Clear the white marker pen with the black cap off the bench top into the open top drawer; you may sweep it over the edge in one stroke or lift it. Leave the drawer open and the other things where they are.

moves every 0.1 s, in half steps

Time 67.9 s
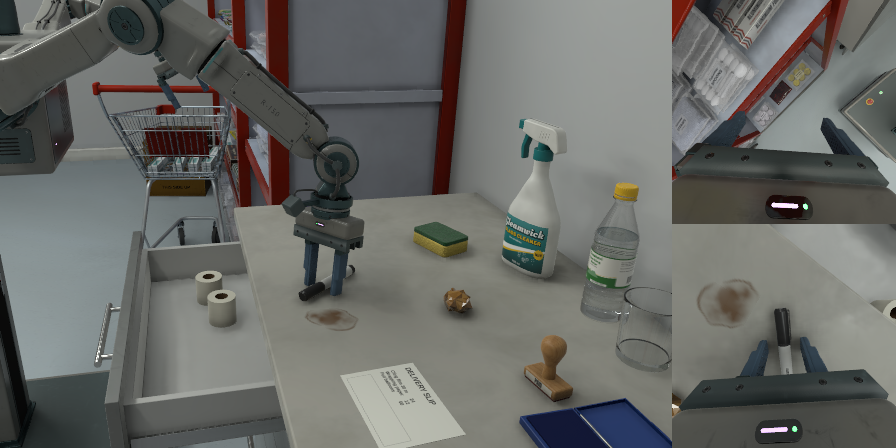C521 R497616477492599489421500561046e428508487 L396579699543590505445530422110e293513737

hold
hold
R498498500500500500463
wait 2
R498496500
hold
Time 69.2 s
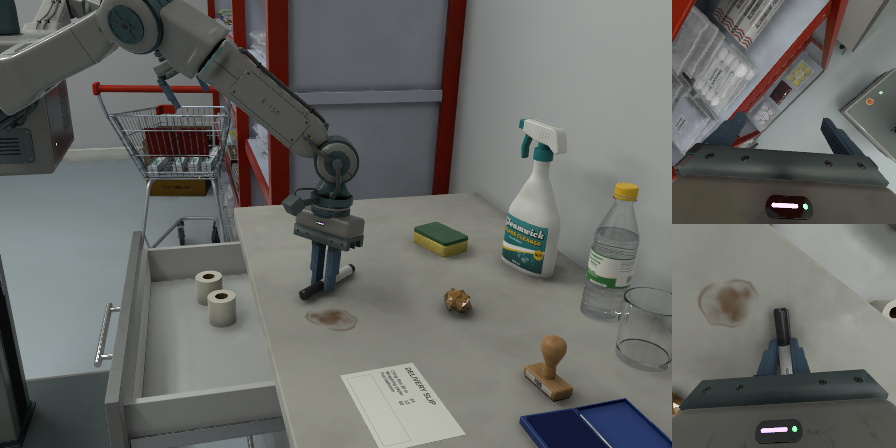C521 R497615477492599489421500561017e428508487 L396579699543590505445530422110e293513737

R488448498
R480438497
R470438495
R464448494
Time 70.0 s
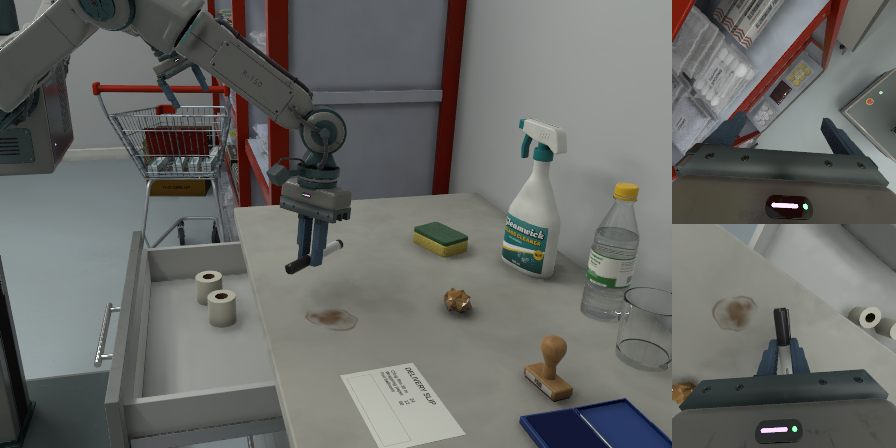C521 R492604476492599489421501561017e421499481 L396579699543590505445530422110e293513737

hold
hold
R470494495500496500500
R442490493500490500500
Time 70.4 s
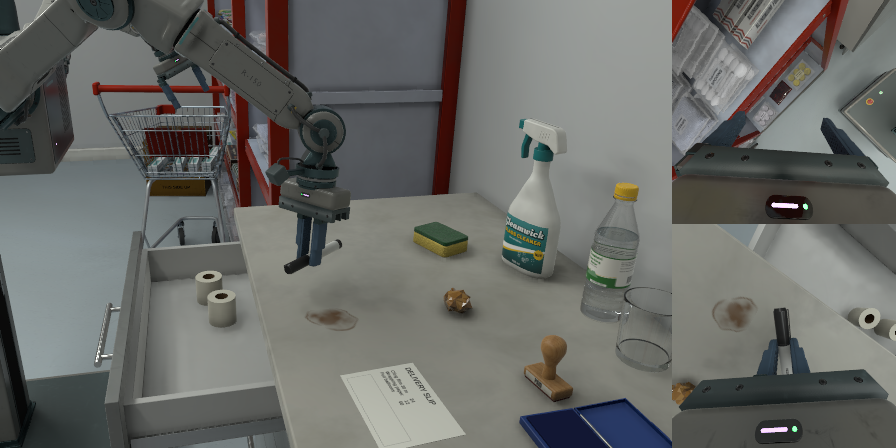C521 R490604476492599489420501560017e420498481 L396579699543590505445530422110e293513737

R406488492500480500500
R382488494500470500500
R368498500500460500500
R368512506502452500500
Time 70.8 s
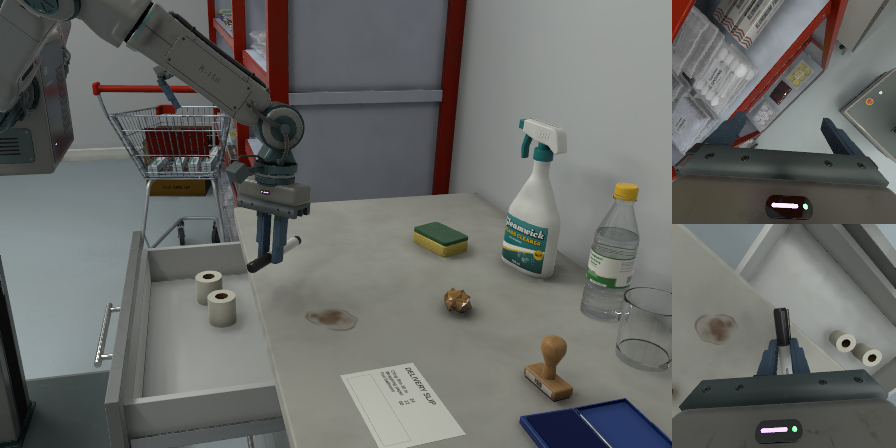C521 R476603475494599488413501550017e407495467 L396579699543590504445530422110e293513738

R375534507502450500500
R386558507500448502500
R400586503500452500500
R413608497500458500500
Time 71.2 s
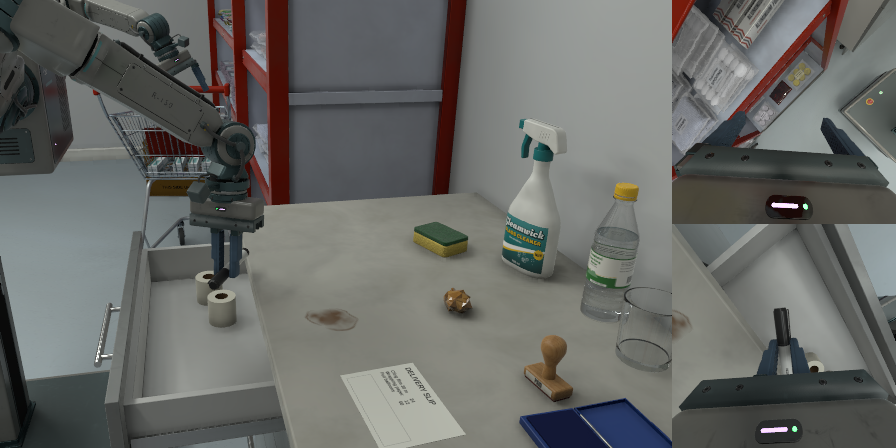C521 R457610476497599487403500525017e393504449 L396579699543590505445530422110e293513737

R431626491500468500500
R446636486500478500500
R460636482500486500500
R471630479
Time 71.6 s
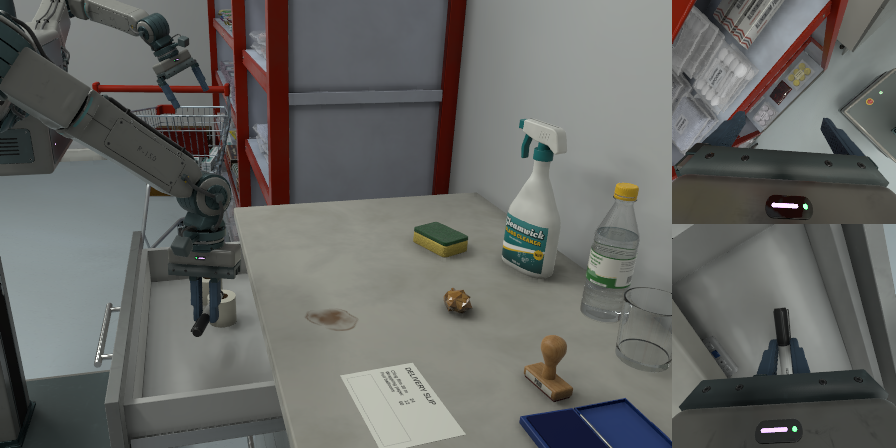C521 R447633473499599487400500510017e392518442 L396579699543590505445530422110e293512737

R481614481
R487596482
R490570486
R494550489
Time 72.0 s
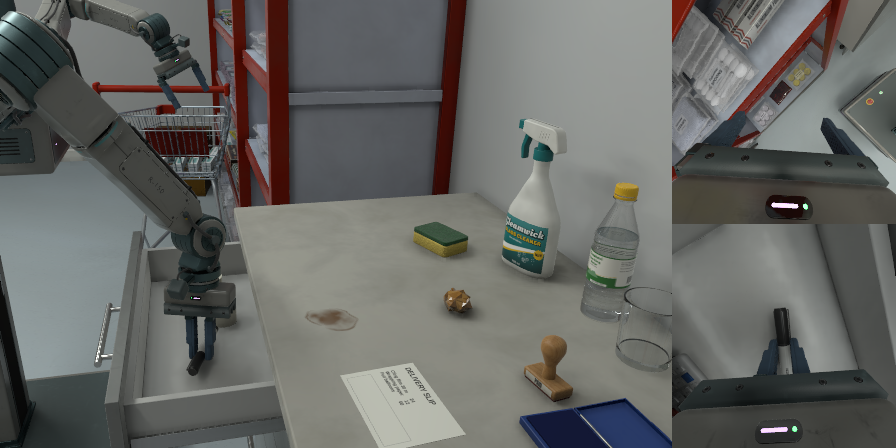C521 R445648471499599487400500509017e401521446 L396579699543590505445530422110e293512737

hold
R498512498
hold
R498498500
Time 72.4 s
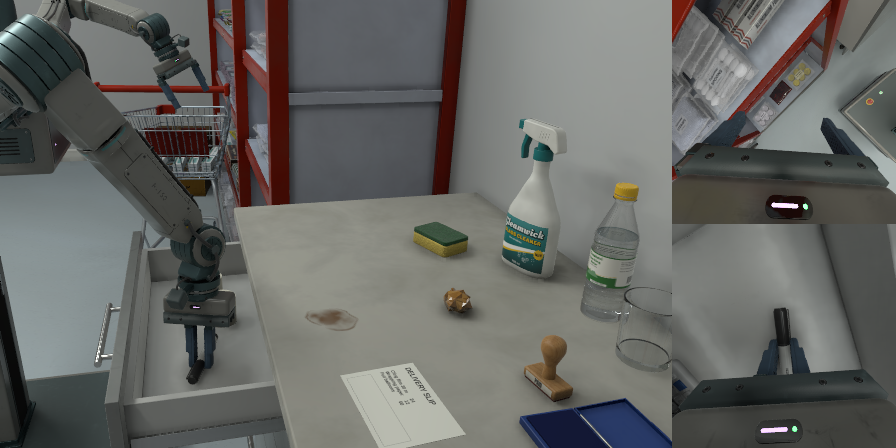C521 R445651470499599487400500509017e404522448 L396579699543590505445530422110e293513737

hold
hold
R498498500500500500519
hold
hold
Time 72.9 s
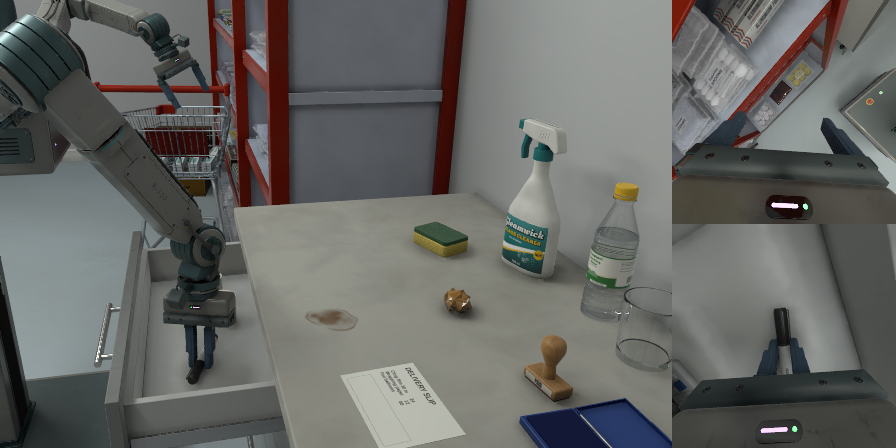C521 R445651470499599487400500509017e404522448 L396579699543590505445530422110e293513737

hold
hold
hold
R498492500
R499472506
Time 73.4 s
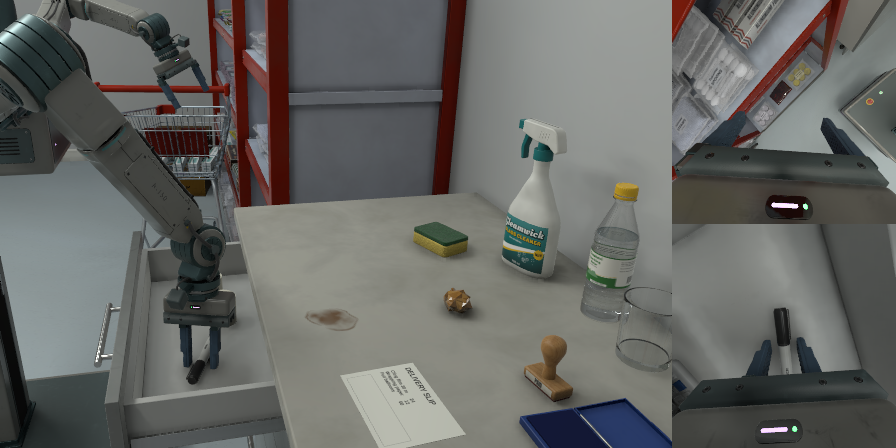C521 R445651470499599487400500509036e404522448 L396579699543590505445530422110e293513737

R500444512
R501414522
R502390529500500500540
R505374533500500500540
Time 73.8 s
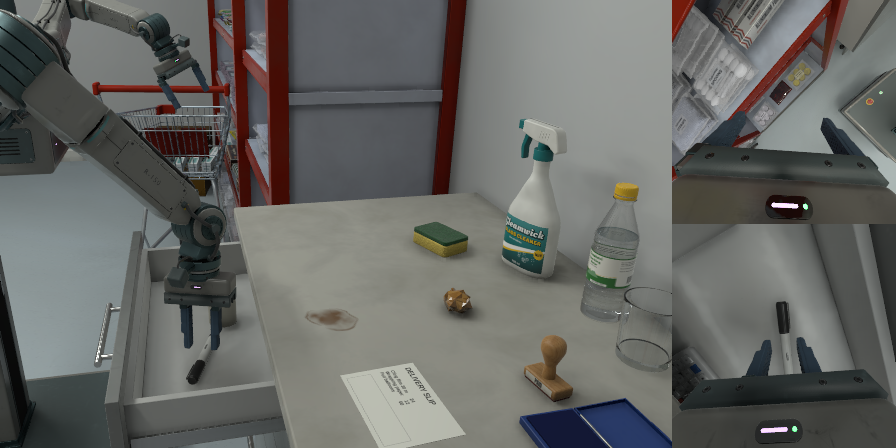C521 R446641473499599487400500509036e396520444 L396579699543590505445530422110e293513737

R508368538498500500540
R510368540500500500540
R510372540500500500540
R510386538500500500540
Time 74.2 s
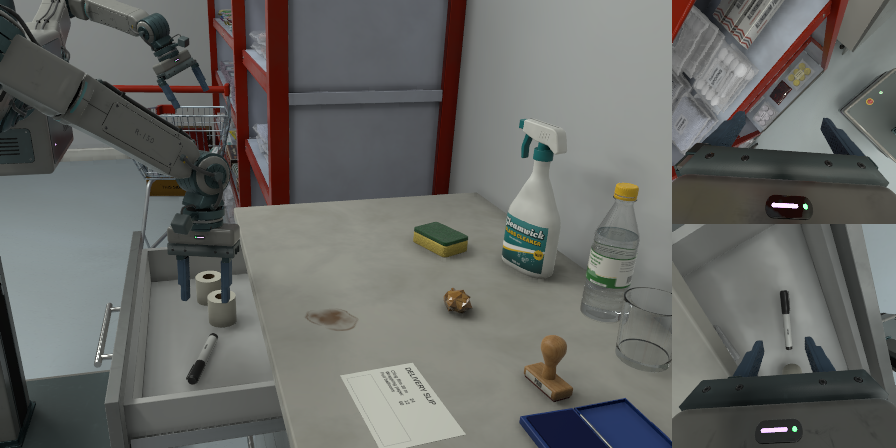C521 R448621479499599486400501509069e389514442 L396579699543590505445530422110e293512737

R507404531500500500540
R505436521
hold
R499486504
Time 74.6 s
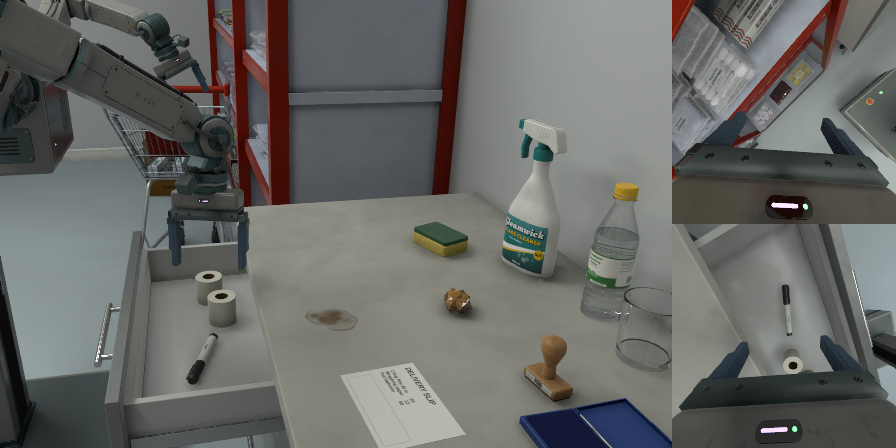C521 R449609483499599486400501509110e388506445 L396579699543590505445530422110e293512737

hold
hold
hold
hold
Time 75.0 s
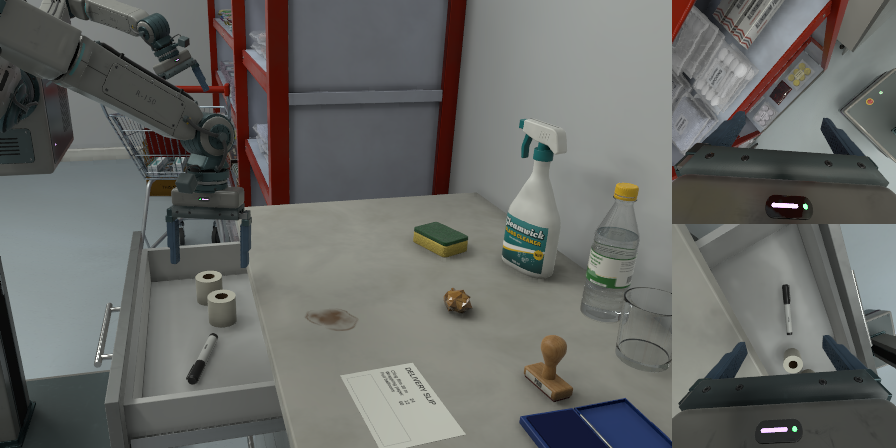C521 R449609483499599486400500509109e388506445 L396579699543590505445530422110e293513737

hold
hold
hold
hold
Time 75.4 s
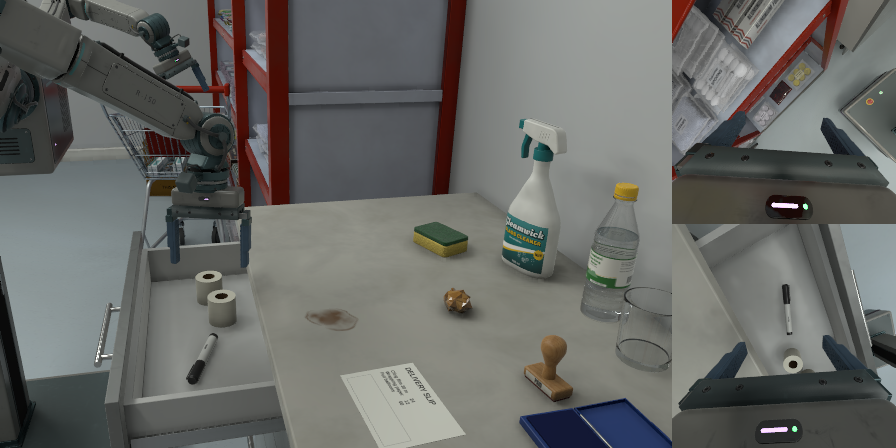C521 R449609483499599486400501509109e388506445 L396579699543590505445530422110e293513737

hold
hold
hold
hold
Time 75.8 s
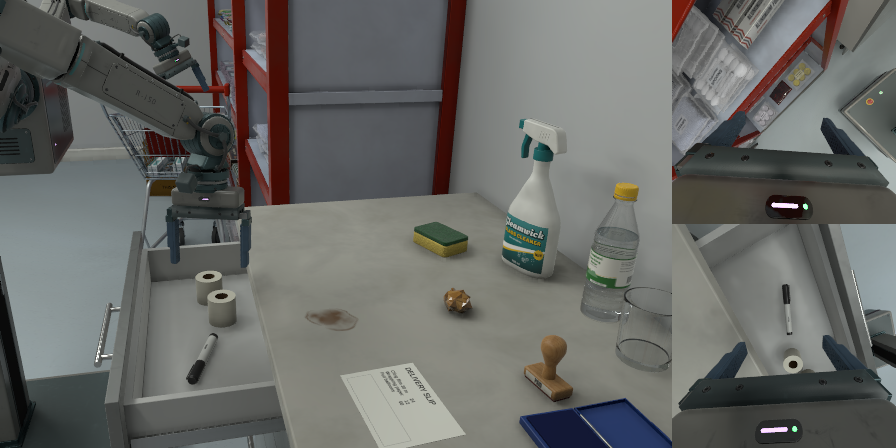C521 R449609483499599486400500509109e388506445 L396579699543590505445530422110e293513737

done
